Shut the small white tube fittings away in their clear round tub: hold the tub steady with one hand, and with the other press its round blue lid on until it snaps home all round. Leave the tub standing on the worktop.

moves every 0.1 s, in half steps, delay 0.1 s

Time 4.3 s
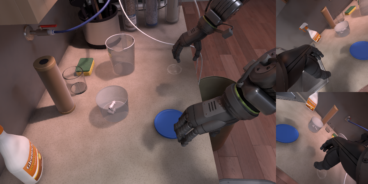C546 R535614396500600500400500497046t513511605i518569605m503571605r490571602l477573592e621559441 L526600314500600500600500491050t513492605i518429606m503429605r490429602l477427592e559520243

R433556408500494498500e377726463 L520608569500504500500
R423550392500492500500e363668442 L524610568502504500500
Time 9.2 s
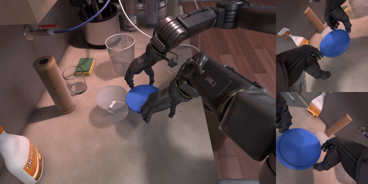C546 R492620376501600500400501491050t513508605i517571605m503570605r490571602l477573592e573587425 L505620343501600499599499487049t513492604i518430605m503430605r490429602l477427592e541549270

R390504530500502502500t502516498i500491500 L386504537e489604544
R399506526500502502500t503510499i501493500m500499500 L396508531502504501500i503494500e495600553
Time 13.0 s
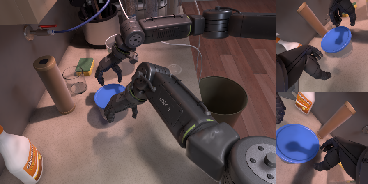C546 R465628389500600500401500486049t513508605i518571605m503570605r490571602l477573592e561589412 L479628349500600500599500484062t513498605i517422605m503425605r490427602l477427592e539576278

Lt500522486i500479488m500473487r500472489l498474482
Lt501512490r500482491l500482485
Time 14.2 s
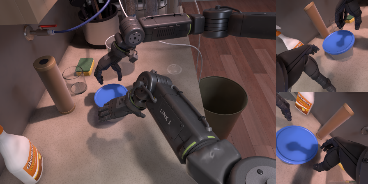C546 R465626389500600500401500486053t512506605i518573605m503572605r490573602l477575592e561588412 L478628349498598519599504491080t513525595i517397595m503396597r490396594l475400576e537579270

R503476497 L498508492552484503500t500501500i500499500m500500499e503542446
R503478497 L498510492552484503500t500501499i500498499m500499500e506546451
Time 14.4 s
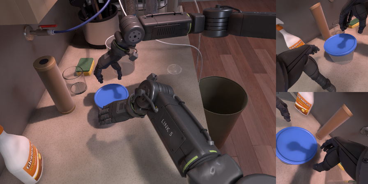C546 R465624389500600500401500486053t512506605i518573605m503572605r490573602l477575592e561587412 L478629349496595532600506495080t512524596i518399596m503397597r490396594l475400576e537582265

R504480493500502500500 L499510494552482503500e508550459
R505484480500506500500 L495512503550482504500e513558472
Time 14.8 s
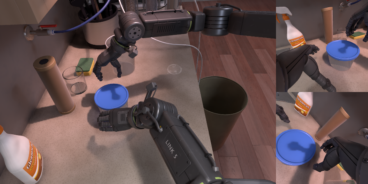C546 R465622389500600500401500486053t512506605i518573605m503572605r490573602l477575592e560586412 L477630349491584553600507505080t513525595i518397595m503396597r490396594l475400576e538589258

R509496448500520500500 L487518522553484505500e525576510
R511496446500520500500 L486518524553484505500
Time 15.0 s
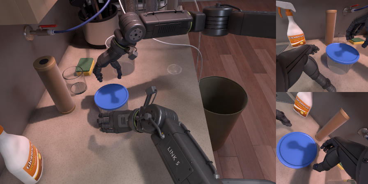C546 R466621385500600500400500490053t512506605i518573605m503572605r490573602l477575592e560586412 L476631351487575565599507512080t513525595i518397595m503396597r490396594l475400576e540594258

R512496443500520500500 L488518526553482505500
R513496445500520500500 L489518528550482504500
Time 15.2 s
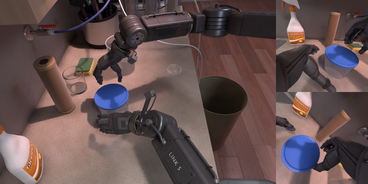C546 R467621381500600500400500496053t512506605i518573605m503572605r490573602l477575592e559586411 L474632354484565574598506517080t513525595i518397595m503396597r490396594l475400576e542600259

R511498448500520500500 L489518528549482504500
R509500454500516500500 L490516527542486504500
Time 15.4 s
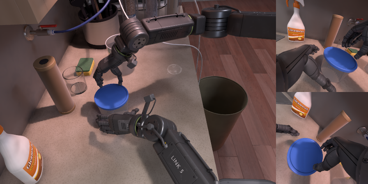C546 R467620377500600500400500501053t512506605i518573605m503572605r490573602l477575592e558586410 L473633356479554582597504522080t513525595i518397595m503396597r490396594l475400576e545606261

R507502463500512500500 L491516523534488504500
R506508476500508500500 L491514523523492502500e523526548
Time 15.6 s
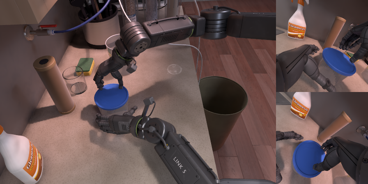C546 R468621373500600500400500506053t512506605i518573605m503572605r490573602l477575592e557587408 L472634359476543587596502526080t513525595i518397595m503396597r490396594l475400576e548612265

R504516484 L492514525e510506547
R504522493 L493512529e500490548
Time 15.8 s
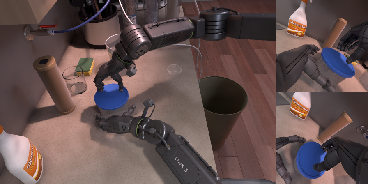C546 R468621371500600500400500509053t512506605i518573605m503572605r490573602l477575592e557587407 L471635361473536589596500529080t513525595i518397595m503396597r490396594l475400576e550615268

R503524497 L493510531
R504518499 L495506522
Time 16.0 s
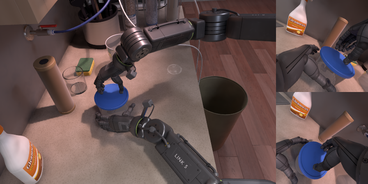C546 R468623370500600500400500510053t512506605i518573605m503572605r490573602l477575592e557588407 L470637363472534590596500529080t513525595i518397595m503396597r490396594l475400576e551615271

hold
hold
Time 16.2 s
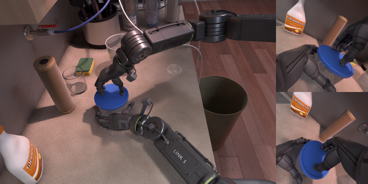C546 R468625371500600500400500510053t512506605i518573605m503572605r490573602l477575592e557589407 L469637365472534590596500530080t513525595i518397595m503396597r490396594l475400576e551614275

L501498498
hold
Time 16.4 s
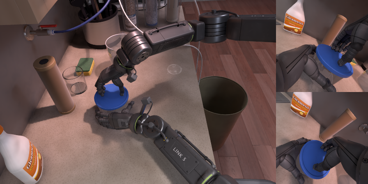C546 R469625371500600500400500510053t512506605i518573605m503572605r490573602l477575592e557589407 L469638366472534590596500530080t513525595i518397595m503396597r490396594l475400576e551614276

hold
Rm501500501 Lt500500501i500503502m500504502r500503502l501500501
Lt500495504i500508506m500509506r500509506l501505505
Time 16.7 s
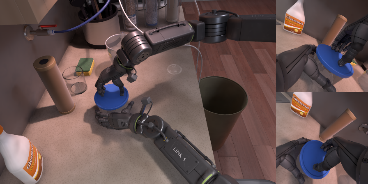C546 R468625371500600500400500510053t512506605i518573605m503572605r490573602l477575592e557589407 L469638366472534590595500530080t513525595i518397595m503396597r490396594l475400576e551614276

Lt500490507i500512508m500513508r500513508l501510508
Lt500490506i500512507m500512506r500512506l500511509
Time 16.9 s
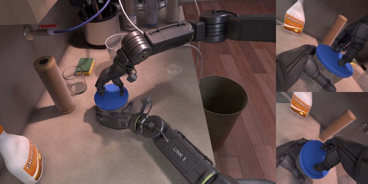C546 R469625371500600500400500510054t512506605i518573605m504572605r490573602l477575592e557589407 L469638366472534590595500530080t512522597i518401599m503402601r490401597l476403579e551614276

Rm500501500 Lt500492504i500504502m500506503r500506503l500504503
Lt500493503i500504502m500501500r500504501l500505503
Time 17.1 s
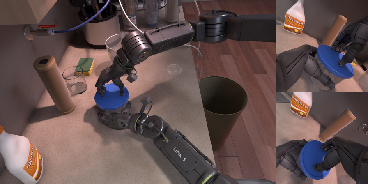C546 R468625371500600500400500510053t512506605i518573605m504572605r490573602l477575592e557589407 L469638366472534590595500530080t512516601i518406602m503409605r490409601l476410584e551614276

R501500498 Lt501489504i500505502r500504500l501505503
Lt501487504i500507502m500501500
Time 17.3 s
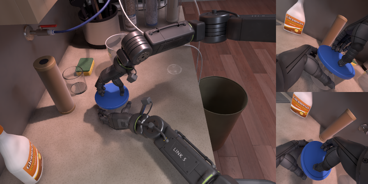C546 R469625371500600500400500510054t512506605i518573605m504573605r490573602l477575592e557589407 L469637366472534590595500530080t512515601i518407603m503409605r490411602l477413586e551614276

hold
Lt500490503m500502500
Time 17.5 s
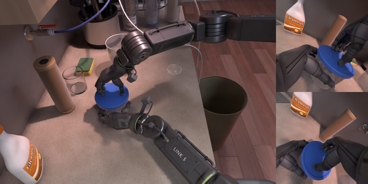C546 R468625371500600500400500510054t512506605i518573605m504573605r490573602l477575592e557589407 L469638366472534590595500530080t513513602i518407603m503409604r490414602l477415587e551614276

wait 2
R501504498
R501510498
R501514498
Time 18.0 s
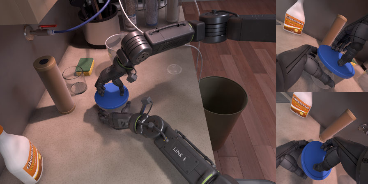C546 R468625371500600500400500510054t512506605i518573605m504573605r490573602l477575592e557589407 L469638366472534590595500530080t513513602i518408603m503409604r490414602l477415587e551614276

R503520497m500500501
R503524497
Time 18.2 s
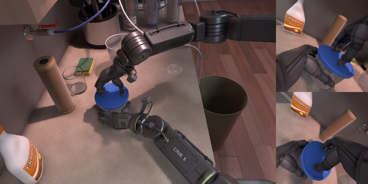C546 R468625371499600500400499510054t512506605i518573605m503573605r490573602l477575592e557589407 L469638366472534590595500530080t512513602i518408603m503409604r490414602l477415587e551614276

R502530500
hold
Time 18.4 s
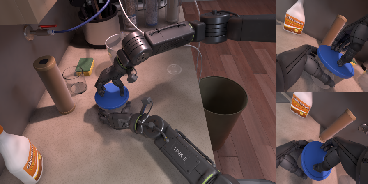C546 R468625370499600500400499510054t512506604i518573605m503573605r490573602l477575592e557589407 L470637366472534590595500530080t512513602i518408602m503409604r490414602l477415587e551614276

hold
Rt501501500 Lt500492502i500507503m500503501
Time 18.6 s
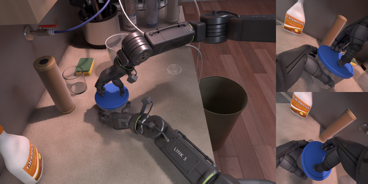C546 R468625370499600500400499510054t512505604i518573605m503573605r490573602l477575592e557589406 L470637366472534590595500530080t512513602i517407602m503409604r490414602l477415587e551614276

hold
Rt502501500
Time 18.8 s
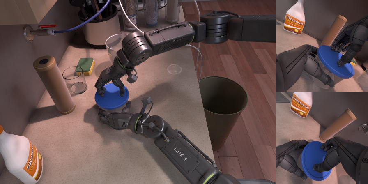C546 R468625370499600500400499510054t512505604i518573605m503573605r490573602l477575592e557589406 L470637366472534590595500530080t512512603i517407602m503409604r490414602l477415587e551614276

hold
R504526499 Lt501496502i500504502m500502501
R503516497t502502501 Lt500498501i500501501m500501500
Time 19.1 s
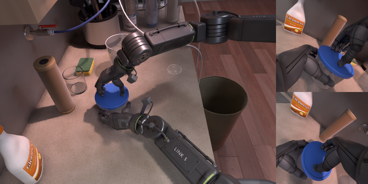C546 R468625371499600500400499510055t512505604i518573605m503573605r490573602l477575592e557589406 L470637366472534590595500530080t512512602i517407603m503409604r490414602l477415587e551614276

R503506497e498494500 Lt500501500i500499500m500499500r500499500e495492497
R501494498 L500500498i500498499m500498499r500498500l500499499
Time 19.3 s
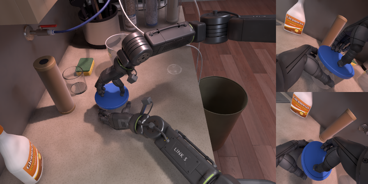C546 R468625370499600500400499510054t512506604i518573605m503573605r490573602l477575592e557589406 L470637366472534590595500530080t512513602i517407602m503409605r490414602l477415587e551614276

R504484499i500499500m501500502 L501498498t500501500i500498499m500498499r500497500l500498499
R504474499t503502501 L503496495t500501500i500496498m500497498r500497500l500497498
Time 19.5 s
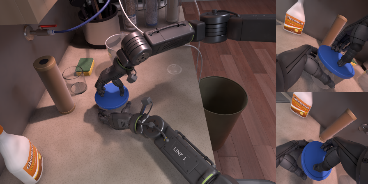C546 R468625370500600500400500510054t513506605i518573605m503573605r490573602l477575592e557589407 L469638366472534590595500530080t512515602i517406602m503408604r490412602l477416588e550613276

R506462500t500499500 L504494491t500504498i500494496m500494496r500493498l500495497
R517452504m500500499 L511486477t500510494i500492494m500489493r500488494l499488491
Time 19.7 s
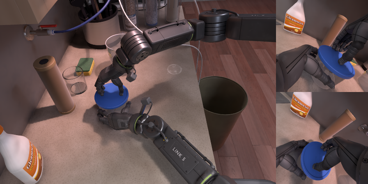C546 R468624371500600500400500510053t514507605i518572605m504573607r490573602l477575592e557588407 L469638366472534590595500530080t512515601i517404601m503406603r490410602l477414587e550613275

R529440509e508464523 L514478459t502511493i500490493m500489493r500490494l499488491
R548422517e521442542 L524464434t501507495i501492494m500493495r500493495
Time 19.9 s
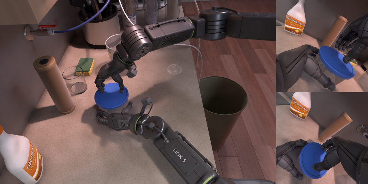C546 R469620371500600500400500510054t514506605i518572605m504573606r490573602l477575592e557586408 L470637364472534590595500530080t512521598i517401600m503399599r490403598l477409583e550613274

R560408526e533420556 L529454412t499502498m500499499r500495496
R565406527t499500500e537412557 L532452407t499500500i501497497l499497497
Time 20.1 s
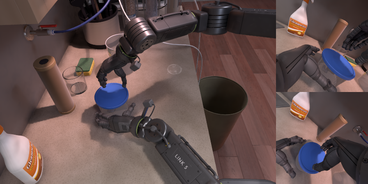C546 R471616372500600500400500510054t513506605i518572605m504573606r490573602l477575592e558583411 L471635361472534590595500530080t513525595i517398598m503395596r489399596l477405580e549614268

R560416526 L530458416t500499500i500497497l499497497
R544442518e526444528 L522470443i500498497e499494440
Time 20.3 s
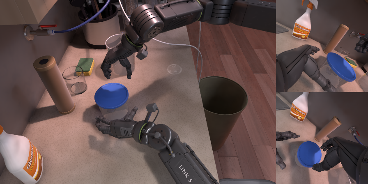C546 R477607375499600500400499510054t513506605i518572605m504573606r490573602l477575592e561576415 L473630352472534590595500530080t512525595i518397597m503396596r489396593l477404579e548614259

L512484468i500497497e499492465
Li500497497l499497497
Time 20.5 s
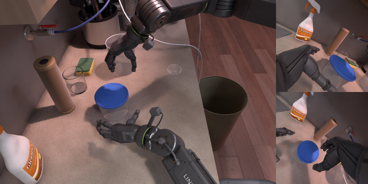C546 R480603376499600500400499510054t513506605i518572605m504573606r490573602l477575592e564572419 L475628348472534590595500530080t513525595i518397597m503396596r489396593l477403579e549613252

Li500497497
Li500497497
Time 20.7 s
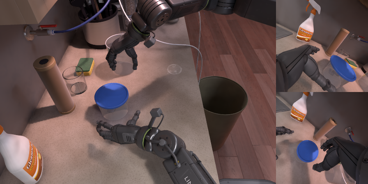C546 R481602377500600500400500510054t513506605i518572605m504573606r490573602l477575592e565569419 L475628347472534590595500530080t513524595i518397597m503396596r489396593l476403578e549612250

Li500498497
Li500498497
Li500497497
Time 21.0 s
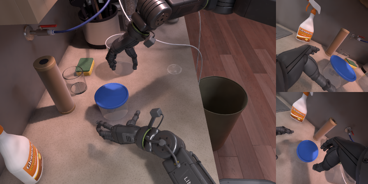C546 R481602377500600500400500510054t513506605i518572605m504573606r490573602l477575592e565569419 L475628347472534590595500530080t513524595i517397597m503396596r489396593l476402578e548612250

Li500497497
Li501497497
Li501497497
Li501497497
Li500497497
Li500497497
Li500497497
Li500497497l500498498
Li500498497
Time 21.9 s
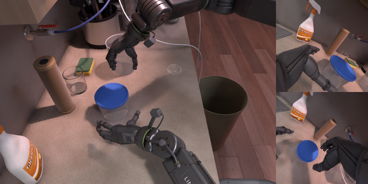C546 R481602377500600500400500510054t513506605i518572605m504573606r490573602l477575592e565569419 L475628347472534590595500530080t513524595i518397597m503396596r489396593l476401577e548612250

Li500498497
Li500497497
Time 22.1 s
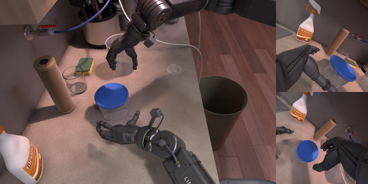C546 R481602377500600500400500510054t513506605i518572605m504573606r490573602l477575592e565569419 L475628347472534590595500530080t513524595i518397598m503396596r489396593l476400576e548612250

Li500497497
Li500497497
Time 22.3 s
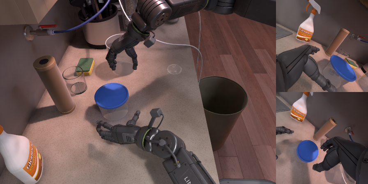C546 R481602377500600500400500510054t513506605i518572605m504573606r490573602l477575592e565569419 L475628347472534590595500530080t513524595i517398598m503396596r489396593l476400576e548612250

Li500497497
Li500497497
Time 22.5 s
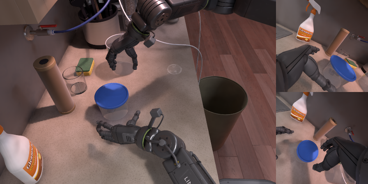C546 R481602377500600500400500510054t513506605i518572605m504573606r490573602l477575592e565569419 L475628347472534590595500530080t513524595i517397597m503396596r489396593l476400576e548612250

Li501497497
Li501497497
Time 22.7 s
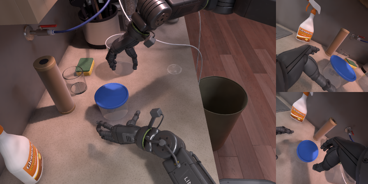C546 R481602377500600500400500510054t513506605i518572605m504573606r490573602l477575592e565569419 L475628347472534590595500530080t513524595i517397597m503396596r489396593l476400576e548612250

Li500497497
Li500497497
Li500497497
Li500498497
Li500498497
Li500498497
Li500497497
Li501497497
Li501497497
Li500497497
Li500497497
Li500497497
Li500497497
Li500497497
Li500497497
Li500497497
Li501497497
Li501497497
Li500497497
Li500497497
Li500497497
Li500497497
Li500498497
Li500498497
Li500498497
Li501497497
Li501497497
Li501497497
Li500497497
Li500497497
Li500497497
Li500497497
Li500497497
Li500497497
Li500497497
Li500497497
Li500497497
Li500497497
Li500497497
Li501497497
Li501497497
Li500498497
Li500498497
Li500498497
Li500497497
Li500497497
Li500497497
hold
hold
Li501497497
Li501497497
Li500497497
Li500497497
Li500497497
Li500497497
Li500497497
Li500497497
Li500497497
Li500497497
Li501497497
Li501497497
Li501498497
Li500498497
Li500498497
Li500497497
Li500497497
Li500497497
Li500497497
Li500497497
Li500497497
Li500497497
Li500497497
Li500497497
Li501497497
Li501497497
Li501497497
Li500497497
Li500497497
Li500497497
Li500498497
Li500498497
Li500498497
Li500497497
Li500497497
Li500497497
Li500497497
hold
hold
Li501497497
Li501497497
Li500497497
Li500497497
Li500497497
Li500497497
Li500497497
Li500497497
Li500497497
Li501497497
Li501497497
Li500498497
Li500498497
Li500498497
Li500497497
Li500497497
Li500497497
hold
hold
Li501497497
Li501497497
Li500497497
Li500497497
Li500497497
Li500497497
Li500497497
Li500497497
Li500497497
Li501497497
Li501497497
Li500497497
Li500498497
Li500498497
Li500498497
Li500497497
Li500497497
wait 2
Li501497497
Li501497497
Li500497497
Li500497497
Li500497497
Li500497497
Li500497497
Li500497497
Li500497497
Li500497497
Li501497497
Li501497497
Li501498497
Li500498497
Li500498497
Li500497497
Li500497497
Li500497497
Li500497497
Li500497497
Li500497497
Li500497497
Li500497497
Li500497497
Li501497497
Li501497497
Li501497497
done
